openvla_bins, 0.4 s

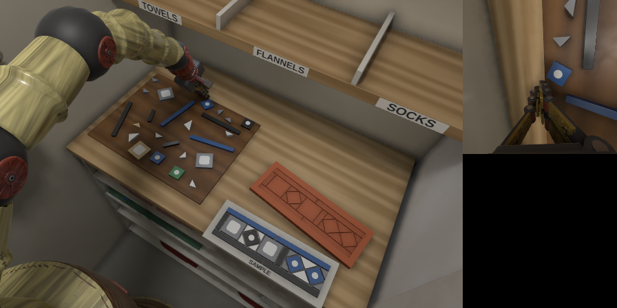R -99 -224 1141, 22 17 96, -50 87 -4, 0. Base. Camera 845, 3 -56 -83

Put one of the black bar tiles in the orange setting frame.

107 161 104 102 114 136 1 128 128 128
